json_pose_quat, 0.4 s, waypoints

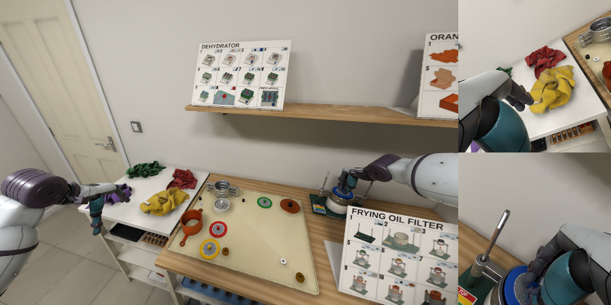R 870 -405 150, 5 1 -100, 100 2 5, 4, tips 22 45 153, 33 70 155, 9 69 154. L 418 552 211, 0 0 -100, -98 -18 0, 119, tips 21 14 152, 30 -130 154, 6 -130 154. Base. Camera 134 23 685, 86 22 -47, 25 -97 0
{"right": {"position": [0.870, -0.405, 0.150], "rotation": [0.015, 0.700, 0.714, 0.021], "gripper": 0.004, "thumb": [0.022, 0.045, 0.153], "index": [0.033, 0.070, 0.155], "middle": [0.009, 0.069, 0.154]}, "left": {"position": [0.418, 0.552, 0.211], "rotation": [0.002, -0.767, 0.642, 0.001], "gripper": 0.119, "thumb": [0.021, 0.014, 0.152], "index": [0.030, -0.130, 0.154], "middle": [0.006, -0.130, 0.154]}, "base": [0.000, 0.000, 0.000]}

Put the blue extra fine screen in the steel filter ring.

{"right": {"position": [0.869, -0.405, 0.130], "rotation": [0.018, 0.699, 0.714, 0.025], "gripper": 0.000, "thumb": [0.022, 0.048, 0.152], "index": [0.033, 0.067, 0.154], "middle": [0.009, 0.067, 0.153]}, "left": {"position": [0.418, 0.551, 0.212]}}
